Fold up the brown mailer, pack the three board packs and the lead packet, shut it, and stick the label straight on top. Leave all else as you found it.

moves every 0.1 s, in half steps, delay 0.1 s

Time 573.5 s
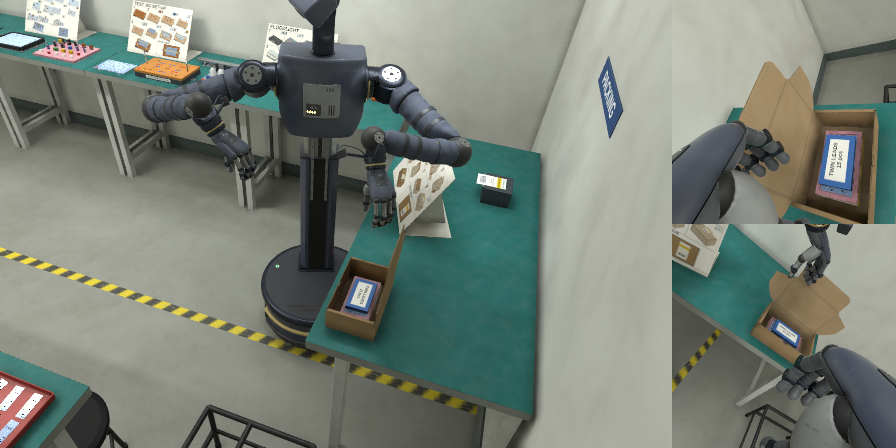C540 R439703550500600500593500464046t515516624i521577626m504577625r487577621l473579609e364685607 L539716526490600501470496595052t515485624i521419626m504417625r487416622l473415609e609692577

L526450530500536500500t500491499i500506500m500505500r500503500l500503500
L522466518500536500500t500504500i501500500m500502500
L518478510500536500500t500502500i500501500m500501500r500502500e540478538
L516486506500536502500t500505500i500499500m500501500e534480538
L514490506498536502500t500502500m500501500e530488538
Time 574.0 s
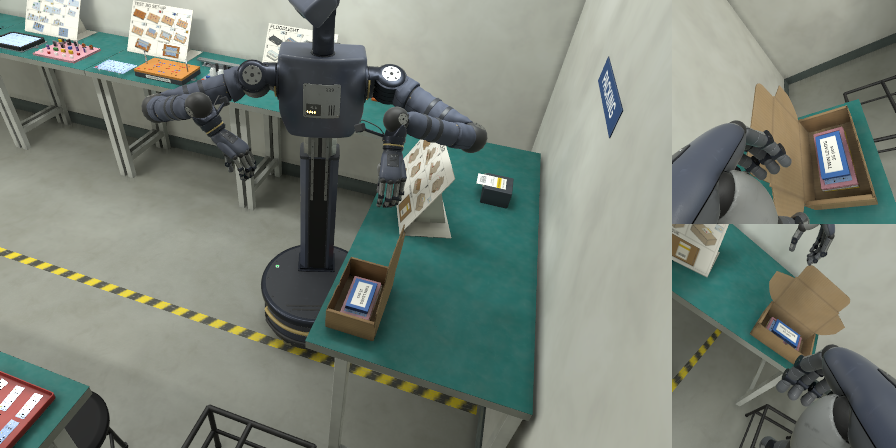C540 R439703550500600500593500464046t515516624i521577626m504577625r487577621l473579609e364685607 L544707531491600503501497600049t515484624i521421626m504420625r487420622l473418609e618686585

L514494510498536502500e530488540
L514496512496536502500
L516494514496536502500
L516494518496534502500
L510496512498520502500
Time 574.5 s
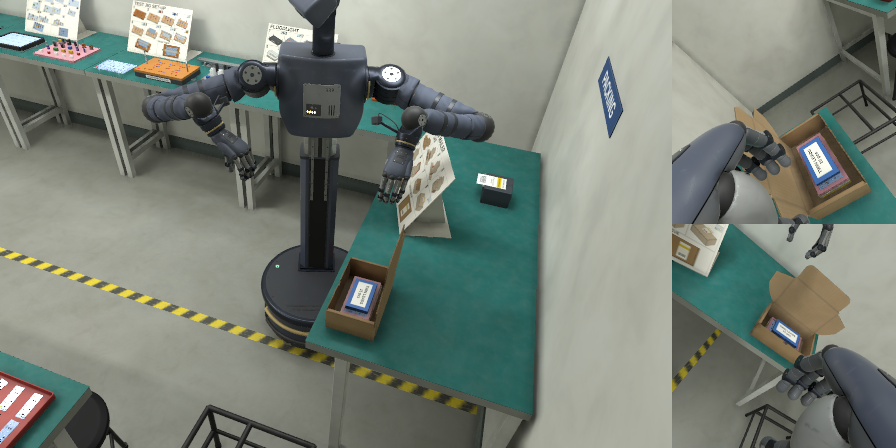C540 R439703550500600500593500464046t515516624i521577626m504577625r487577621l473579609e364685607 L548705535491600503535500594049t515486624i521421626m504421625r487420622l473418609e626683596

L504498504
L500500500500502500500
hold
hold
hold
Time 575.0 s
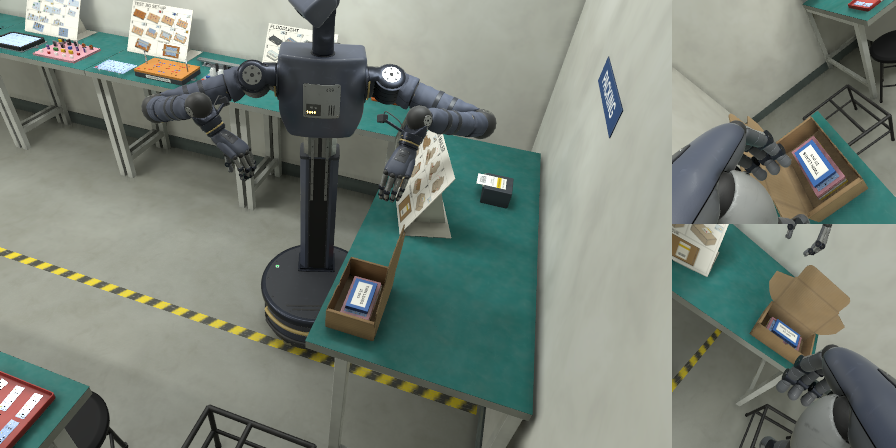C540 R439703550500600500593500464046t515516624i521577626m504577625r487577621l473579609e364685607 L549705536491600503541501591049t515486624i521421626m504421625r487420622l473418609e628681599

B501500495
B502500486
B503500476
L496500498 B504500466
R496500500 B505500457
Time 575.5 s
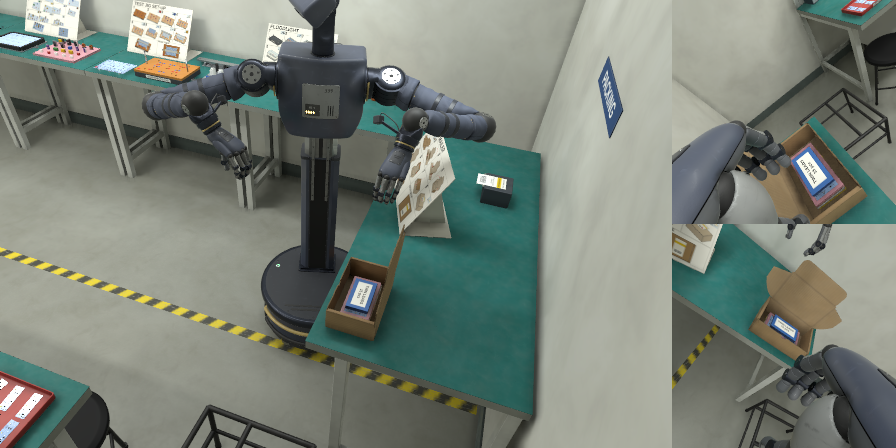C540 R433703553499600500591500458046t515516624i521577626m504577625r487577621l473579609e361685615 L542705531491600504547501589049t515486624i521421626m504421625r487420622l473418609e624681590

B506500449
R498500502 L498500500 B507500442
B508500436
B508499430
B509499425
